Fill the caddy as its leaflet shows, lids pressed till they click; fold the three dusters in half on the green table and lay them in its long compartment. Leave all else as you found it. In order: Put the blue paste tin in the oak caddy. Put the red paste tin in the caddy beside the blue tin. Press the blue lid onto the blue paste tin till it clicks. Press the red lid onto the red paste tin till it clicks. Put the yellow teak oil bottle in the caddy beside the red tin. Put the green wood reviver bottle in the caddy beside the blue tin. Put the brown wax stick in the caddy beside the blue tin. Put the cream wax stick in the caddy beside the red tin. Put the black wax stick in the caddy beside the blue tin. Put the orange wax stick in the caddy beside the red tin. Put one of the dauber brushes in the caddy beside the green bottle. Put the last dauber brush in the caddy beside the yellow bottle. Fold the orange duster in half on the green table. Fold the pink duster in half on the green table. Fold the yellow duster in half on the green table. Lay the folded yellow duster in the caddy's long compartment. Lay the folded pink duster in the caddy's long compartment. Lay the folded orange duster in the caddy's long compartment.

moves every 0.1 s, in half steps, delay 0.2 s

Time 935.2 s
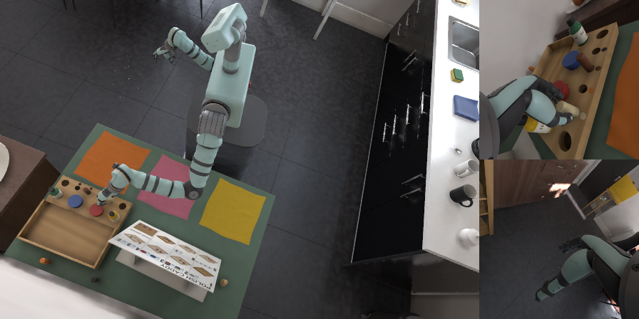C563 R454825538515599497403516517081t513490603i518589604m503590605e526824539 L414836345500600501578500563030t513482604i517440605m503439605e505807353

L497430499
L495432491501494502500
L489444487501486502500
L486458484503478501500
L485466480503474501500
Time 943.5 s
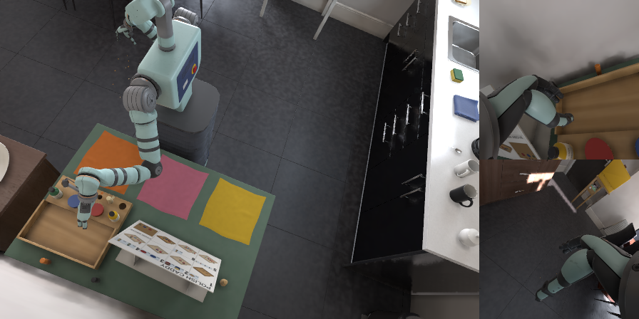C563 R400825566515599495406516530081t513490603i518589604m503590605e472824557 L402808317479598498490500600034t513484604i517437605m503437605e459810375

L529496492 B511500497
L527496493 B510500497
L523496492499498498500 B509500497
L521498493 B508500498
L521498495 B507500498
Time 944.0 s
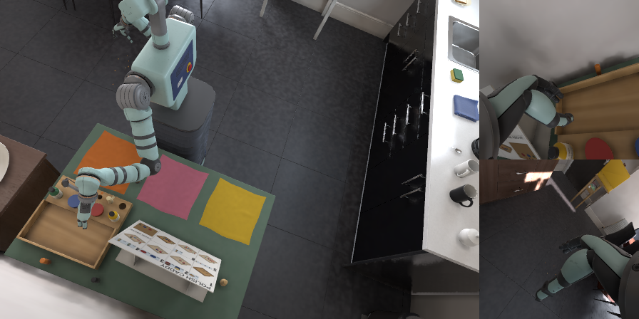C563 R395825569515599495406516531081t513490603i518589604m503590605e467824559 L402808317479598498490500600034t513484604i517437605m503437605e457809378

L521496495 B507500498
L518496496498498501500 B506500498
L514498497 B505500498
L512496498 B504500499
L510496499 B504500499
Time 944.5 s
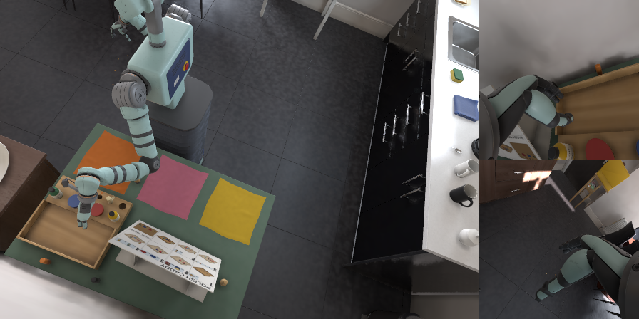C563 R392825570515599495407516532081t513490603i518589604m503590605e464824560 L402808317479598498490500599034t513484604i517437605m503437605e456808380

L509496497
L506496498 B502500499
L504496501
hold
L503498501
